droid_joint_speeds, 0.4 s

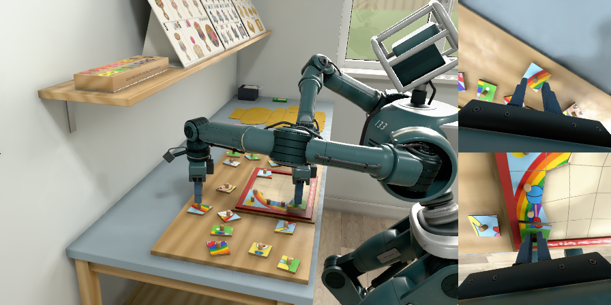R joints 120 -8 -113 97 -60 62 83, 324 105 839, -1 0 -100, 15 -99 0, 11. L joints 102 21 -112 55 -71 83 46, 609 192 848, 0 -1 -100, 29 -96 1, 30. Torso joints 256. Base. Camera 262 1169 1409, 24 -90 -38, -97 -26 2

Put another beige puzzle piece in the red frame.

[0.07, -0.04, -0.02, 0.06, -0.08, -0.06, 0.11, 1.00, -0.04, 0.00, -0.01, 0.00, -0.02, -0.04, 0.01, 0.72, 0.000, 0.000, 0.000, 0.000]
